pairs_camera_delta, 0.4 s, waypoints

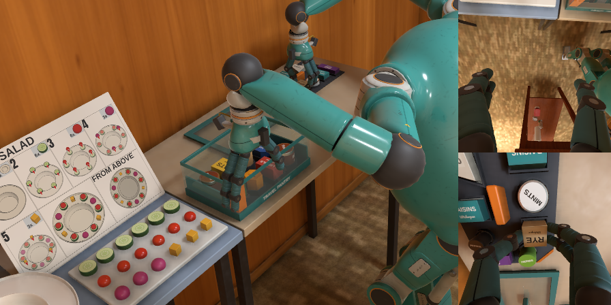R 233 -224 1974, 13 83 55, 73 29 -62, 33, tips 0 -25 145, 12 25 146, -12 25 146. L 51 58 1190, 12 83 55, 67 -48 57, 126, tips 0 75 145, 12 -74 147, -12 -74 147. Base. Camera 960, -12 -83 -55

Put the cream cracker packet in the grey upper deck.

R: position x=+1 y=+7 z=+5 rotation rx=+0.1 ry=+0.2 rz=+0.1 grip=-9 thumb thumb_x=+0 thumb_y=+2 thumb_z=+0 index index_x=+0 index_y=-1 index_z=+0 middle middle_x=+0 middle_y=-1 middle_z=+0 | L: position x=+0 y=+0 z=+0 rotation rx=+0.0 ry=-0.6 rz=+0.0 | base forward=+0 left=+0 turn_left=+0.0
